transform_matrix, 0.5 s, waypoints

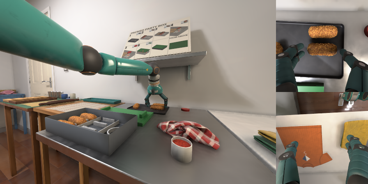R 379 -493 236, 0 0 -100, 0 100 0, 126, tips 0 -75 146, 12 74 147, -12 74 147. L 763 164 37, 46 0 -89, -4 -100 -3, 97, tips 0 58 145, 12 -56 147, -12 -56 147. Base. Head 24 4. Camera 177 37 160, 91 40 -7, 40 -92 0
right matrix: -1.000 0.001 0.000 0.379 0.001 1.000 -0.001 -0.493 0.000 -0.001 -1.000 0.236; gripper: 0.126; thumb: 0.000 -0.075 0.146; index: 0.012 0.074 0.147; middle: -0.012 0.074 0.147
left matrix: 0.886 -0.044 0.461 0.763 -0.051 -0.999 0.002 0.164 0.460 -0.025 -0.888 0.037; gripper: 0.097; thumb: 0.000 0.058 0.145; index: 0.012 -0.056 0.147; middle: -0.012 -0.056 0.147
base: 0.000 0.000 0.000
head: 0.415 0.069

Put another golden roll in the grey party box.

left matrix: 0.885 -0.043 0.464 0.768 -0.051 -0.999 0.003 0.164 0.463 -0.026 -0.886 0.025; gripper: 0.087; thumb: 0.000 0.049 0.146; index: 0.012 -0.049 0.147; middle: -0.012 -0.049 0.147
